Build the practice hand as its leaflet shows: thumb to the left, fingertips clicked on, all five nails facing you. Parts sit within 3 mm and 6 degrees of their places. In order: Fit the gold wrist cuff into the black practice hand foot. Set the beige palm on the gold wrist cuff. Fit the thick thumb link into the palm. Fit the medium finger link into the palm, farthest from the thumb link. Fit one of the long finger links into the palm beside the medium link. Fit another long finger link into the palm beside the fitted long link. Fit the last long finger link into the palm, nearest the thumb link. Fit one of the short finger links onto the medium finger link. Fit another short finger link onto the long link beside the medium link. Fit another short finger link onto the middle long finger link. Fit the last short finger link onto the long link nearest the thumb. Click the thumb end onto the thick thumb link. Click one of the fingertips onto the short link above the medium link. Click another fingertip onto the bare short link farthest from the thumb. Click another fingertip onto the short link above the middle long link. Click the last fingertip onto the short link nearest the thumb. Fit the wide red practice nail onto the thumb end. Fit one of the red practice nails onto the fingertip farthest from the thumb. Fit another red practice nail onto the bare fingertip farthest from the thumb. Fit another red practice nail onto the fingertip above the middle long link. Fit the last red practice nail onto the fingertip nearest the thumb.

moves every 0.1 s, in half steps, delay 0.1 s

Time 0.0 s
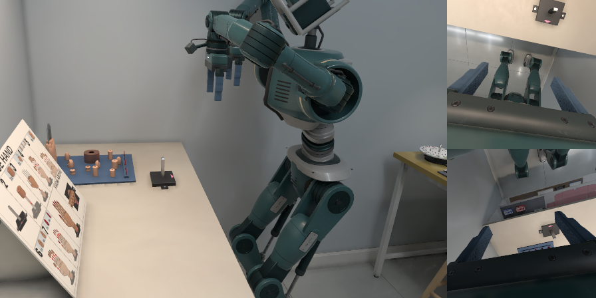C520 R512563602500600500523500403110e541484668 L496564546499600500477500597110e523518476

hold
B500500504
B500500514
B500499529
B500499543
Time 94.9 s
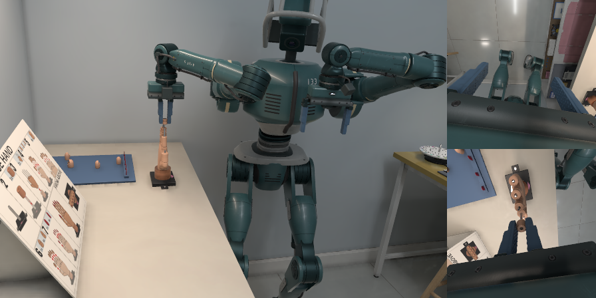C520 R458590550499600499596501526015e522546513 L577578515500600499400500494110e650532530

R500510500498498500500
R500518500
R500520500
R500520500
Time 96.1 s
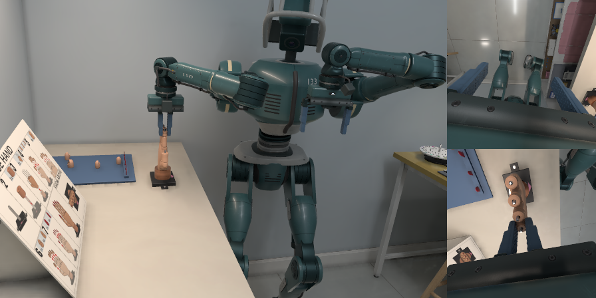C520 R458601550499600499596501527015e522552511 L577578515500600499400500494110e650532530

hold
hold
hold
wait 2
Re505478505
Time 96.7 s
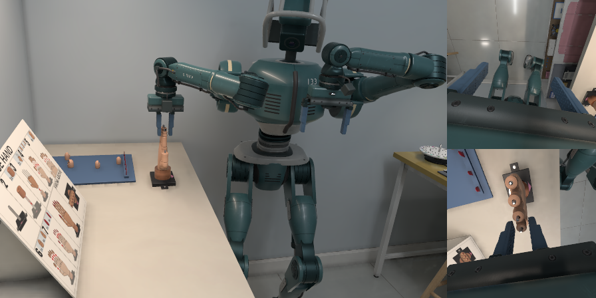C520 R458601550499600499596501527025e522552511 L577578515500600499400500494110e650532530

Re510446514
Re513428522
Re510426526
Re508428530
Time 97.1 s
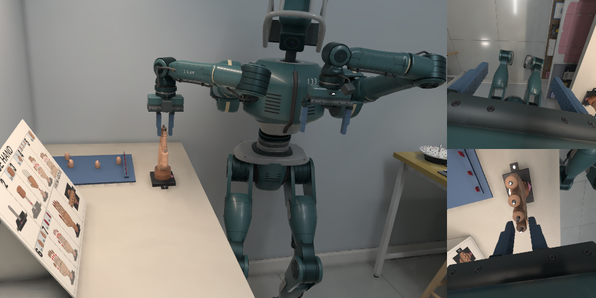C520 R458601550500600498596501527025e524543514 L577578515500600499400500494110e650532530

Re505428531
Re503432535
Re498434538
Re497452530
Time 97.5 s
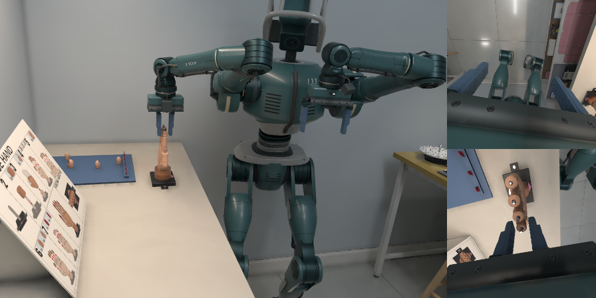C520 R458601550500600498596501527025e524528520 L577578515500600499400500494110e650532530

hold
hold
R500494500
R498472500
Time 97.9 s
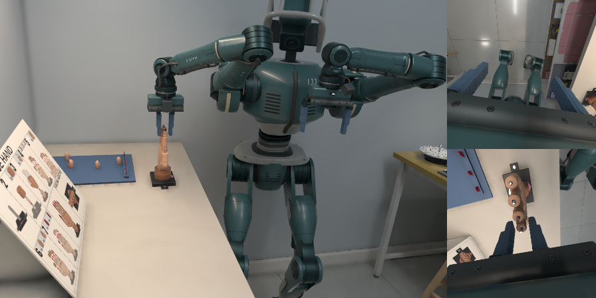C520 R458601550500600498596501527025e524521524 L577578515500600499400500494110e650532530

R494452501
R473454506
R444472511500500500507e441474503
R410500518498498500500e391472497
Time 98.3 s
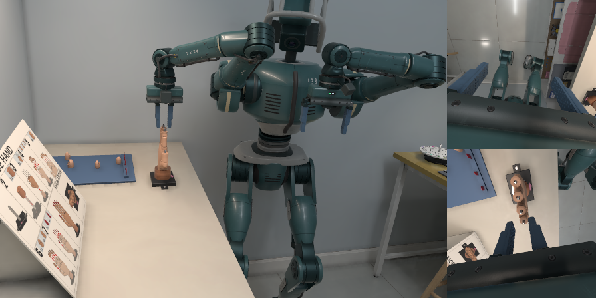C520 R455593551499600498596501527025e524519526 L577578515500600499400500494110e650532530

R387524523496494499500e359480498
R377544525494490497500e341492506
R375556525494488497500e339504520
R375562525492488499500
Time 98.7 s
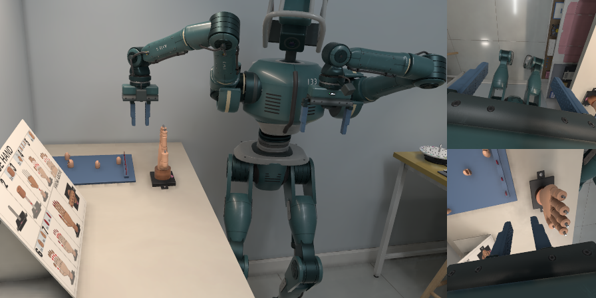C520 R434597555501600496595500531032e496515526 L577578515500600499400500494110e650532530

R374566527492488499500
R375566525492488499500
R375564525492488499500
R375564525492488499500
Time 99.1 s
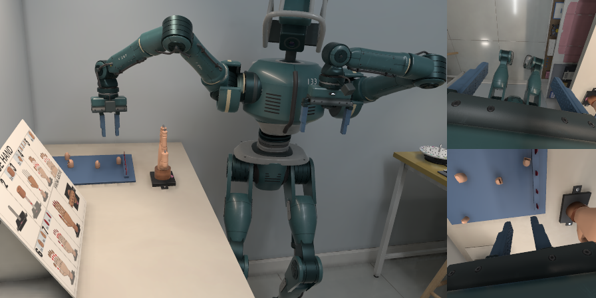C520 R407610561504600491592499539032e465521534 L577578515500600499400500494110e650532530

R377564525492488499500
R383562524492488499500
R396558520494490499500
R431548514496494501500
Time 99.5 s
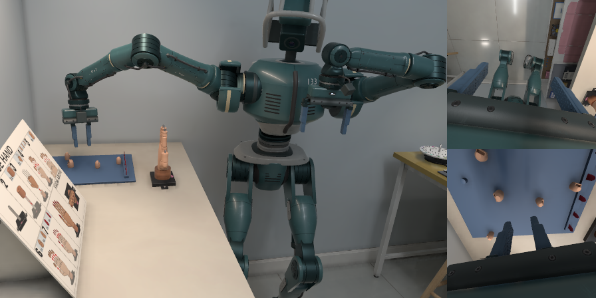C520 R382624566508599486588500547032e441537549 L577578515500600499400500494110e650532530

R465536507
R486520500
hold
hold
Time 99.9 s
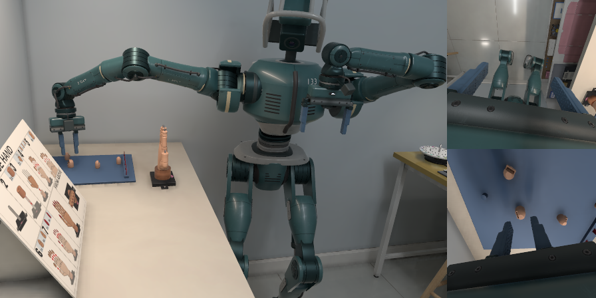C520 R372632569508598485587500550032e434547557 L577578515500600499400500494110e650532530

hold
R500520498498498500500
R500542498
R500550500
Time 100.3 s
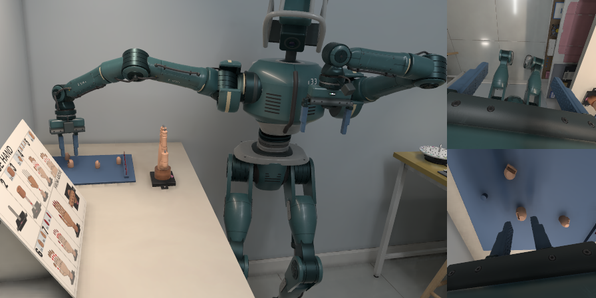C520 R372633568508598484587501550032e433547558 L577578515500600499400500494110e650532530

R500542500
R500526500
hold
hold
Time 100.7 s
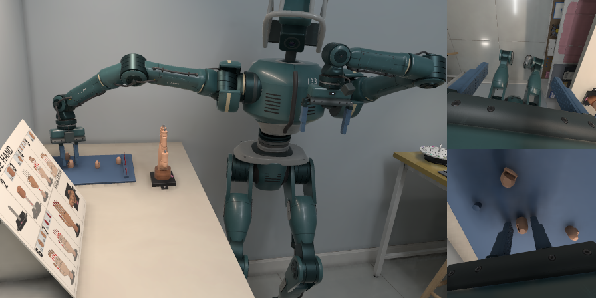C520 R372642568508598484586501550032e431552560 L577578515500600499400500494110e650532530

R500498500500500500468
hold
hold
hold
